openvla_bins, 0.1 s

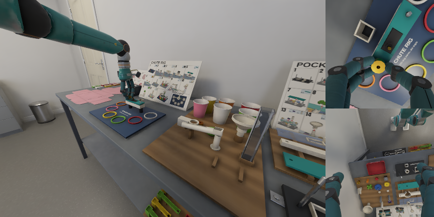R 358 -8 -231, 0 91 40, -70 -29 66, 126, tips 0 -75 146, 12 74 147, -12 74 147. L -193 -72 612, 0 91 41, -22 40 -89, 17, tips 0 17 146, 12 -17 146, -12 -16 147. Base. Head 46 24. Camera 269, 0 -91 -41

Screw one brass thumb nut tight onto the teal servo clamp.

128 128 128 128 128 128 255 128 128 128 128 128 128 128 128 128 128 128 128 128 132 130 3 128 128 128 128 128 128 128 128 128 128 128 128 128 128
